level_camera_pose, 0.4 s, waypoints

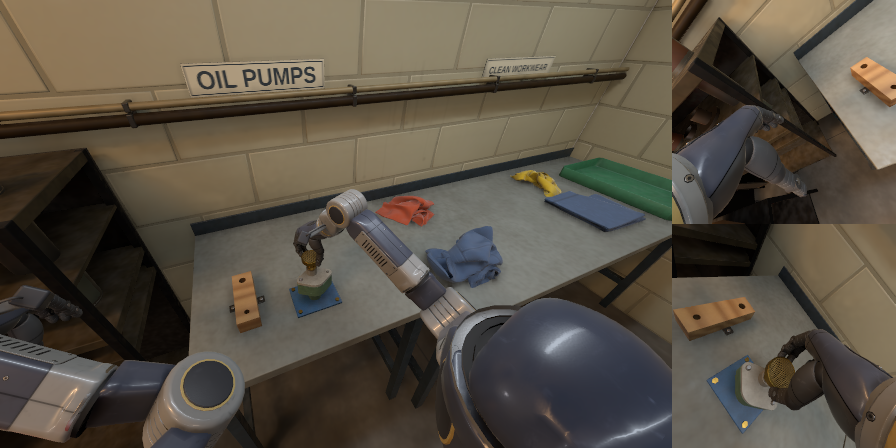R -72 507 516, -1 100 -1, -73 0 68, 45, tips 15 15 124, 24 75 125, 6 75 125, -10 43 56, -22 41 51. L -461 414 221, 0 100 0, 43 0 -90, 96, tips 15 12 123, 21 -106 124, 4 -106 125, -13 -107 122, -28 -104 102. Base. Camera 666, 0 60 80, 100 0 0
R482627379499600499427500568045t500500500i500500500m500500500r500500500l500500500 L385604305500600500543500410096t500500500i500500500m500500500r500500500l500500500 B500500500

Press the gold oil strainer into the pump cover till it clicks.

R482627379499600499427500568031t500501500i500500501m500499500l501500501
